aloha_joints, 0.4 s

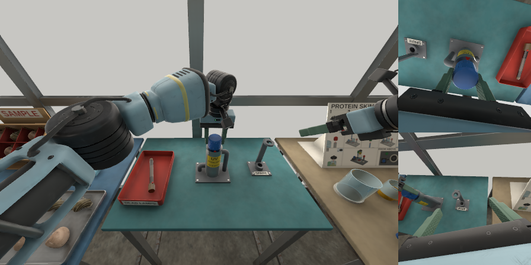R joints 97 72 -42 118 -100 76 23, 538 -341 288, 66 24 -72, 35 -94 0, 110. L joints 127 -6 -90 48 -85 94 -126, 600 -46 187, 3 0 -100, 0 100 0, 49. Torso joints 387. Base. Head 2 36. Camera 209 2 506, 81 2 -59, 3 -100 0
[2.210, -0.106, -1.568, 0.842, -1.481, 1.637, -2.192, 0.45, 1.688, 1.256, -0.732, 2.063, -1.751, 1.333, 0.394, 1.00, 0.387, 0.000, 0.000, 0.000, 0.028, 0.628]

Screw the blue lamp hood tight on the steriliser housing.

[2.200, -0.096, -1.549, 0.867, -1.491, 1.653, -2.888, 0.59, 1.690, 1.257, -0.731, 2.068, -1.751, 1.336, 0.398, 1.00, 0.387, 0.000, 0.000, 0.000, 0.029, 0.628]
